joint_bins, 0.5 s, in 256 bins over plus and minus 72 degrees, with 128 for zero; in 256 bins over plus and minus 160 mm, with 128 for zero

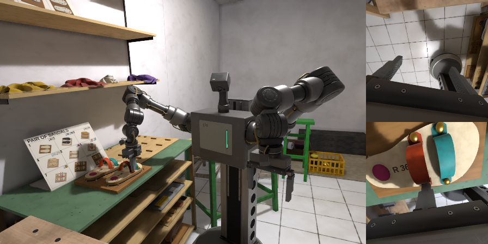R joints -49 142 47 119 -62 19 56, 465 -306 65, 2 -1 -100, -95 -32 -1, 0. L joints -25 137 29 105 -72 38 134, 453 441 191, 0 0 -100, 0 -100 0, 110. Torso joints 613. Base. Camera 1094 710 568, -70 -68 -22, -69 72 -5

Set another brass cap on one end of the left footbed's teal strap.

145 121 130 129 116 143 124 65 129 128 128 129 128 128 128 255 128 128 128 128
